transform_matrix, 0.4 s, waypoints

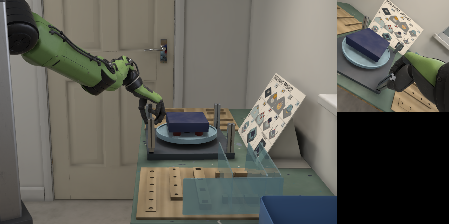R 417 -702 149, 0 -1 -100, -45 -89 1, 18, tips 15 29 124, 23 62 125, 7 62 125, -10 43 56. Base. Camera -1010 50 627, 84 -48 -27, -50 -87 1
matrix: 0.894 -0.447 0.000 0.417 -0.447 -0.894 -0.006 -0.702 0.003 0.005 -1.000 0.149; gripper: 0.018; thumb: 0.015 0.029 0.124; index: 0.023 0.062 0.125; middle: 0.007 0.062 0.125; ring: -0.010 0.043 0.056
base: 0.000 0.000 0.000

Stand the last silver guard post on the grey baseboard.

matrix: 0.896 -0.444 0.001 0.416 -0.444 -0.896 -0.006 -0.703 0.003 0.005 -1.000 0.147; gripper: 0.004; thumb: 0.018 0.051 0.117; index: 0.021 0.047 0.120; middle: 0.006 0.054 0.122; ring: -0.010 0.042 0.057
